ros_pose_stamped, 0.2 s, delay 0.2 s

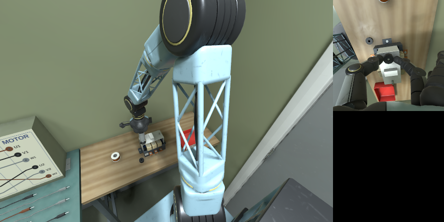R 520 -45 970, 2 -1 -100, 92 -38 2, 26, tips 0 -26 176, 30 124 157, 0 24 179, -30 124 157. Camera 8 154 1648, 61 -44 -66, -59 -81 0
pose: {position: {x: 0.5195, y: -0.0452, z: 0.9705}, orientation: {x: 0.831, y: 0.557, z: 0.006, w: 0.008}}
gripper: {position: 0.0263}
thumb: {thumb_x: 0.0000, thumb_y: -0.0260, thumb_z: 0.1760}
index: {index_x: 0.0303, index_y: 0.1244, index_z: 0.1569}
middle: {middle_x: 0.0000, middle_y: 0.0236, middle_z: 0.1785}
ring: {ring_x: -0.0303, ring_y: 0.1244, ring_z: 0.1569}

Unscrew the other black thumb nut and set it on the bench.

pose: {position: {x: 0.5186, y: -0.0453, z: 0.9701}, orientation: {x: 0.730, y: 0.684, z: 0.008, w: 0.006}}
gripper: {position: 0.0060}
thumb: {thumb_x: 0.0000, thumb_y: 0.0008, thumb_z: 0.1641}
index: {index_x: 0.0303, index_y: 0.1155, index_z: 0.1642}
middle: {middle_x: 0.0000, middle_y: -0.0161, middle_z: 0.1576}
ring: {ring_x: -0.0303, ring_y: 0.1155, ring_z: 0.1643}
